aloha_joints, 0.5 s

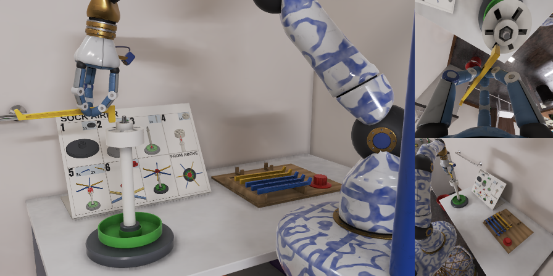R joints -21 32 24 65 -9 75 -123, 521 340 1084, 10 16 -98, -96 27 -6, 2, tips 0 -13 146, 6 4 144, -5 5 145. Torso joints 491. Base. Camera -267 741 1217, 72 -66 -22, -68 -73 -1
[-0.361, 0.558, 0.416, 1.126, -0.164, 1.312, -2.142, 0.01, 0.000, -0.013, 0.146, 0.006, 0.004, 0.144, -0.005, 0.005, 0.145, 0.491, 0.000, 0.000, 0.000]

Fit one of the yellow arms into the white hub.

[-0.358, 0.557, 0.416, 1.135, -0.162, 1.302, -2.139, 0.14, 0.000, 0.010, 0.132, -0.018, -0.010, 0.124, 0.019, -0.011, 0.123, 0.491, 0.000, 0.000, 0.000]
